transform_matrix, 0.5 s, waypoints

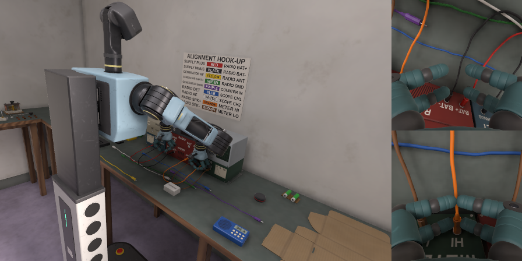R 471 -156 805, 4 0 -100, 0 100 0, 0, tips 19 -8 107, 19 7 107, -19 12 108, -19 -11 108. L 400 56 864, 0 0 -100, -42 91 0, 19, tips 19 18 110, 19 -18 109, -19 -17 109, -19 17 109. Base. Camera -402 -761 1403, 76 57 -32, 62 -78 10
right matrix: -0.999 0.000 0.042 0.471 0.000 1.000 -0.001 -0.156 -0.042 -0.001 -0.999 0.805; gripper: 0.000; thumb: 0.019 -0.008 0.107; index: 0.019 0.007 0.107; middle: -0.019 0.012 0.108; ring: -0.019 -0.011 0.108
left matrix: -0.906 -0.423 0.004 0.400 -0.423 0.906 0.002 0.056 -0.004 0.000 -1.000 0.864; gripper: 0.019; thumb: 0.019 0.018 0.110; index: 0.019 -0.018 0.109; middle: -0.019 -0.017 0.109; ring: -0.019 0.017 0.109
base: 0.000 0.000 0.000

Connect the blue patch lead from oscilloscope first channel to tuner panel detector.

right matrix: -0.999 0.009 0.043 0.471 0.009 1.000 -0.003 -0.156 -0.043 -0.003 -0.999 0.805; gripper: 0.020; thumb: 0.019 -0.018 0.109; index: 0.019 0.018 0.109; middle: -0.019 0.018 0.109; ring: -0.019 -0.018 0.109
left matrix: -0.906 -0.423 0.004 0.400 -0.423 0.906 0.002 0.055 -0.004 0.000 -1.000 0.864; index: 0.019 -0.018 0.110; middle: -0.019 -0.018 0.109; ring: -0.019 0.018 0.109
